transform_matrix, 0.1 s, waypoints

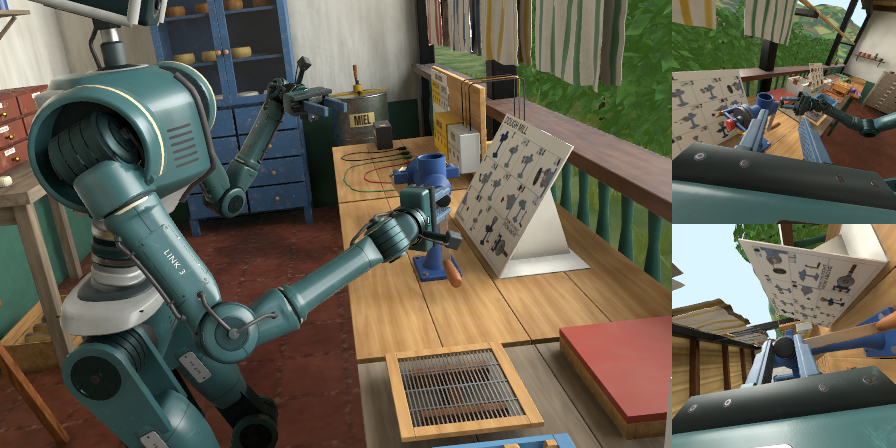R 571 44 200, 59 81 1, 1 1 -100, 28. L 380 327 354, 59 -79 -15, -80 -60 0, 43. Base. Camera 390 -1061 560, -2 94 -33, 99 -1 -11
right matrix: 0.806 0.008 0.592 0.571 -0.592 0.007 0.806 0.044 0.002 -1.000 0.010 0.200; gripper: 0.028
left matrix: 0.087 -0.800 0.594 0.380 -0.117 -0.600 -0.791 0.327 0.989 -0.001 -0.145 0.354; gripper: 0.043
base: 0.000 0.000 0.000

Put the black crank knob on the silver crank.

right matrix: 0.811 0.008 0.584 0.570 -0.585 0.010 0.811 0.048 0.001 -1.000 0.012 0.199; gripper: 0.017
left matrix: 0.087 -0.800 0.594 0.381 -0.116 -0.600 -0.792 0.328 0.989 0.000 -0.145 0.353
base: 0.001 0.000 0.000
